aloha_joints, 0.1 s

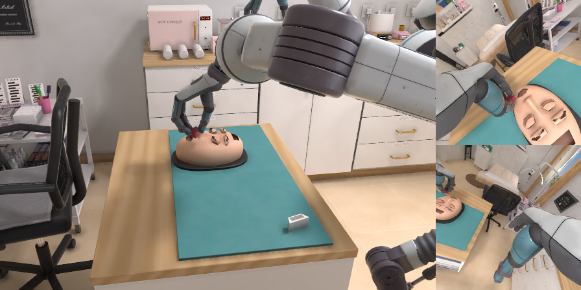R joints 36 81 49 112 88 -104 15, 516 -588 1157, 0 0 -100, 100 0 0, 119, tips 21 -14 152, 30 130 154, 6 130 155. L joints 147 13 -106 99 71 -72 89, 757 -162 933, -2 -1 -100, -100 4 2, 15, tips 22 -42 153, 30 -77 154, 6 -77 155. Torso joints 283. Base. Camera 678 849 1371, 1 -90 -44, -100 -1 0
[2.558, 0.233, -1.847, 1.734, 1.243, -1.258, 1.559, 0.13, 0.022, -0.042, 0.153, 0.030, -0.077, 0.154, 0.006, -0.077, 0.155, 0.634, 1.419, 0.850, 1.951, 1.530, -1.807, 0.270, 1.00, 0.021, -0.014, 0.152, 0.030, 0.130, 0.154, 0.006, 0.130, 0.155, 0.283, 0.000, 0.000, 0.000]

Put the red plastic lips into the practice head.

[2.552, 0.139, -1.850, 1.633, 1.255, -1.325, 1.651, 0.00, 0.023, -0.054, 0.149, 0.029, -0.070, 0.152, 0.006, -0.074, 0.153, 0.634, 1.416, 0.850, 1.953, 1.530, -1.806, 0.271, 1.00, 0.021, -0.014, 0.152, 0.030, 0.130, 0.154, 0.006, 0.130, 0.155, 0.284, 0.000, 0.000, 0.000]
